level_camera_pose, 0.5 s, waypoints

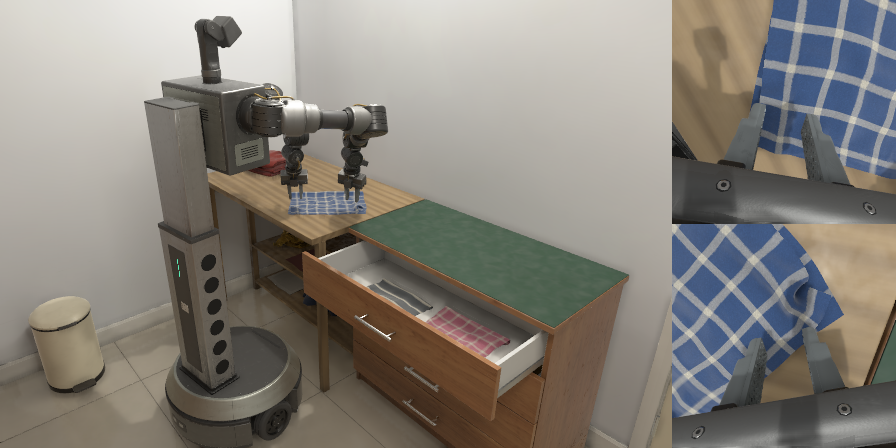R 55 823 2079, 1 97 26, 89 11 -45, 34. L -187 823 2111, 0 97 25, 100 0 2, 34. Base. Camera 1670, -1 41 91, 100 2 0
R514706770501597526589511455034 L453706778500597525600500502034 B500500500

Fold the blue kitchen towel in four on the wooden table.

R498704770500598518546516412034 L453704793500598518600500503034
